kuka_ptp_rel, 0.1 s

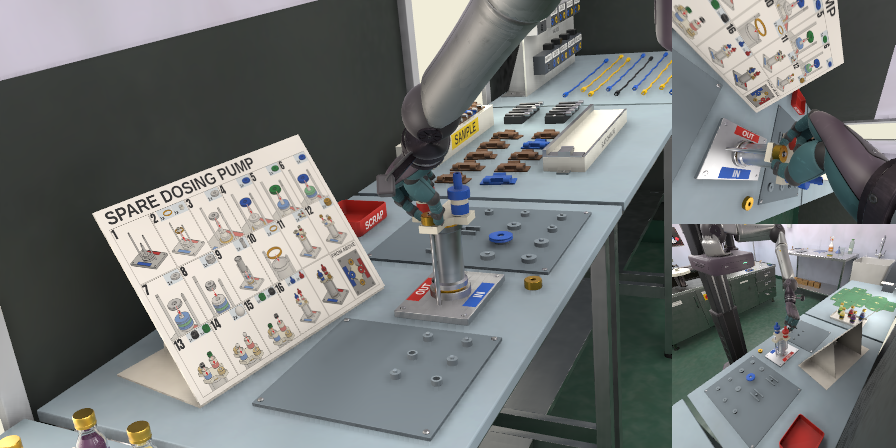R joints -69 94 -50 98 42 15 29, 489 55 962, -16 -46 -87, 94 -33 0, 12, tips 16 27 124, 15 64 125, 6 43 68, -9 40 61, -21 39 55. Torso joints 976. Base. Camera -12 1119 1369, 50 -80 -32, -86 -49 -13

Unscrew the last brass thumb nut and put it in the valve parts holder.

PTP_REL {A1 4.21, A2 -2.16, A3 3.60, A4 3.36, A5 -8.36, A6 -11.78, A7 -2.67}
GRIP(0.0)
SET_middle({middle_x 0.0, middle_y 0.0, middle_z -1.0})
SET_ring({ring_x 0.0, ring_y 0.4, ring_z -1.4})
SET_little({little_x -0.2, little_y 0.5, little_z -1.3})
